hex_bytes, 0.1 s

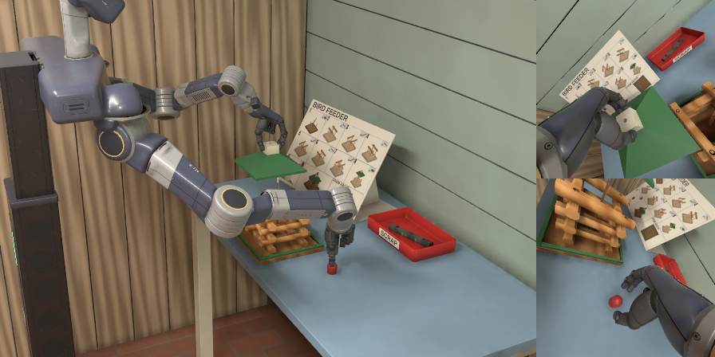R 181 967 1701, 0 100 0, 11 0 99, 47, tips 15 16 124, 23 77 125, 7 78 125, -10 40 66, -22 39 60. L 15 776 2021, 0 100 0, -91 1 -41, 35, tips 15 -21 124, 24 -71 125, 6 -71 125, -10 -42 56, -22 -42 51. Base. Camera 1021, 0 40 92, 100 -1 0

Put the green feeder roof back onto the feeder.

7FE7FC80280080080083D8008008008008008008008008008008008008008008008E3847733800800800CB7800800800800800800800800800800800800800800800800800800
